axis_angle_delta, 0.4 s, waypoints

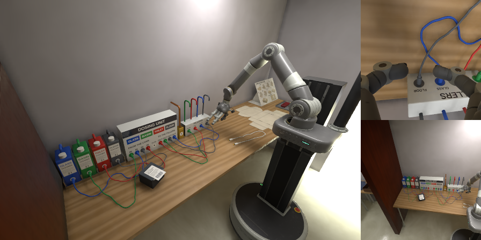R 107 -552 136, 16 -12 -98, 99 2 16, 38, tips 0 -32 158, 30 125 157, 0 29 160, -30 124 157. Base. Camera 1124 270 841, -51 -71 -48, -81 59 -1

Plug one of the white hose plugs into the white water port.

position: -0.2 1.2 0.6; rotation: 0.97 0.22 -0.11 0.9; gripper: 3.9; thumb: 0.0 0.0 0.1; index: 0.0 0.0 0.0; middle: 0.0 -0.1 0.0; ring: 0.0 0.0 0.0
base: 0.0 0.0 0.0
